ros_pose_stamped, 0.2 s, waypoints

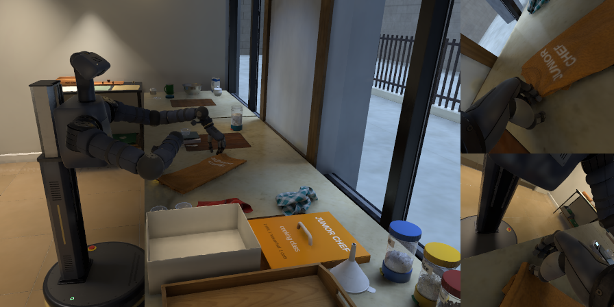R 328 -32 32, -5 5 -100, -70 71 7, 21, tips 15 29 124, 21 65 125, 4 65 125, -13 65 122, -28 67 109. L 624 242 29, -4 6 -100, -78 62 7, 23, tips 15 -28 124, 21 -65 125, 4 -66 125, -13 -66 122, -28 -68 109. Base. Camera 466 -1576 707, 12 93 -35, 99 -13 1
right_pose: {position: {x: 0.3275, y: -0.0323, z: 0.0324}, orientation: {x: 0.378, y: -0.925, z: -0.032, w: 0.016}}
right_gripper: {position: 0.0209}
right_thumb: {thumb_x: 0.0149, thumb_y: 0.0289, thumb_z: 0.1242}
right_index: {index_x: 0.0209, index_y: 0.0646, index_z: 0.1255}
right_middle: {middle_x: 0.0039, middle_y: 0.0651, middle_z: 0.1249}
right_ring: {ring_x: -0.0125, ring_y: 0.0652, ring_z: 0.1218}
right_little: {little_x: -0.0276, little_y: 0.0672, little_z: 0.1092}
left_pose: {position: {x: 0.6238, y: 0.2416, z: 0.0286}, orientation: {x: 0.436, y: -0.899, z: -0.035, w: 0.005}}
left_gripper: {position: 0.0232}
left_thumb: {thumb_x: 0.0151, thumb_y: -0.0276, thumb_z: 0.1239}
left_index: {index_x: 0.0210, index_y: -0.0655, index_z: 0.1253}
left_middle: {middle_x: 0.0036, middle_y: -0.0661, middle_z: 0.1252}
left_ring: {ring_x: -0.0127, ring_y: -0.0659, ring_z: 0.1220}
left_little: {little_x: -0.0280, little_y: -0.0684, little_z: 0.1093}
base: {forward: 0.0000, left: 0.0000, turn_left: 0.000}

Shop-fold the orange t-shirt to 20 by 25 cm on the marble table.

right_pose: {position: {x: 0.3219, y: -0.0266, z: 0.0383}, orientation: {x: 0.379, y: -0.925, z: -0.031, w: 0.015}}
right_gripper: {position: 0.0210}
right_thumb: {thumb_x: 0.0146, thumb_y: 0.0290, thumb_z: 0.1241}
right_index: {index_x: 0.0209, index_y: 0.0650, index_z: 0.1248}
right_middle: {middle_x: 0.0039, middle_y: 0.0652, middle_z: 0.1249}
right_ring: {ring_x: -0.0125, ring_y: 0.0653, ring_z: 0.1218}
right_little: {little_x: -0.0275, little_y: 0.0672, little_z: 0.1092}
left_pose: {position: {x: 0.6141, y: 0.2519, z: 0.0304}, orientation: {x: 0.435, y: -0.899, z: -0.037, w: 0.014}}
left_gripper: {position: 0.0233}
left_thumb: {thumb_x: 0.0151, thumb_y: -0.0277, thumb_z: 0.1238}
left_index: {index_x: 0.0211, index_y: -0.0663, index_z: 0.1260}
left_middle: {middle_x: 0.0037, middle_y: -0.0657, middle_z: 0.1249}
left_ring: {ring_x: -0.0127, ring_y: -0.0663, ring_z: 0.1220}
left_little: {little_x: -0.0279, little_y: -0.0685, little_z: 0.1093}
